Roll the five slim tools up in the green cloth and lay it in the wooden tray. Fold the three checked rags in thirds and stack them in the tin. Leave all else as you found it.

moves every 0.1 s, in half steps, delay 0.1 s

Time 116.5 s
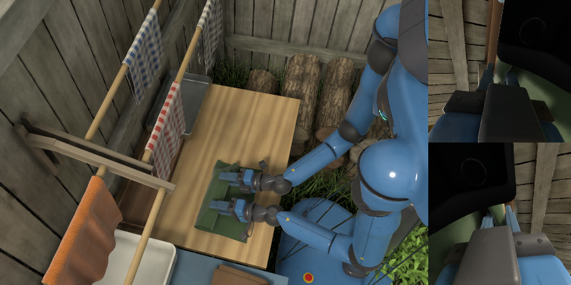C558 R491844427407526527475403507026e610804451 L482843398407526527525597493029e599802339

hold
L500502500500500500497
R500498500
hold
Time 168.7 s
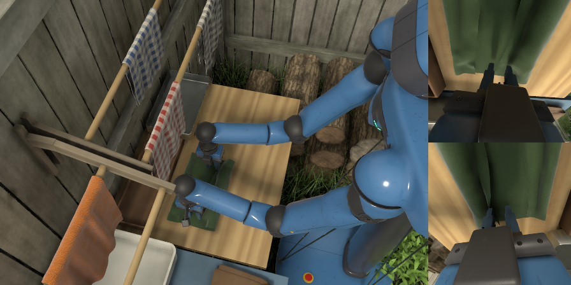C558 R482848442506600498404506528028e558796449 L466848392506600498596494473029e537800366

R475502507501500504500 L477502507
R477502507 L477500507501500504500
R477500507501500504503 L477498507501500504503
R474496510502500506500 L477496507502500506500
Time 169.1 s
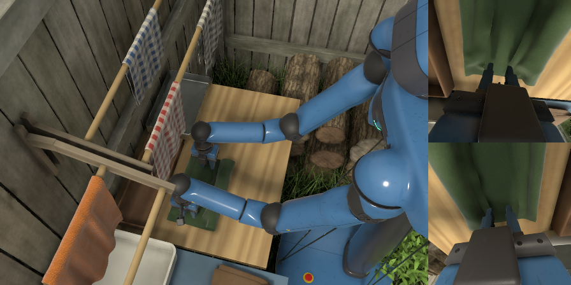C558 R478848443504600499404504528031e555793449 L461848393504600499596496473032e534798367

R472494510502500508500 L473492508502500508500
R470488511503500510500 L471488506503500510500
R468484511503500512503 L469484507503500512503
R468482511503500512500 L470482505503500512500
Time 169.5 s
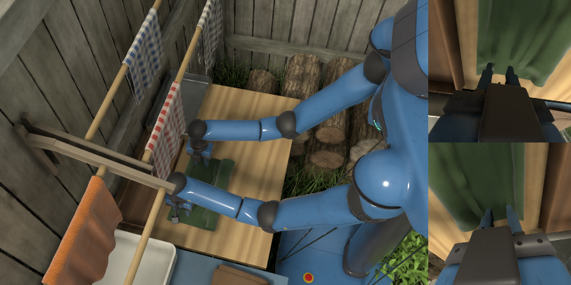C558 R471847446498600500404498528034e552791450 L455847395498600501596502473035e531796368

R472482512503500512500 L474482503503500512500
R480486510503500510500 L480484504503500510500
R487492506502500506500 L488490503502500506500
R492496502 L494494502
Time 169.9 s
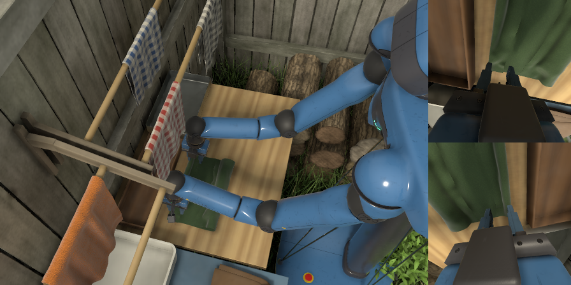C558 R465843448490600503404490528034e551789450 L450843396490599503596510473035e530795368

R498498501
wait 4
L502500499
hold
hold
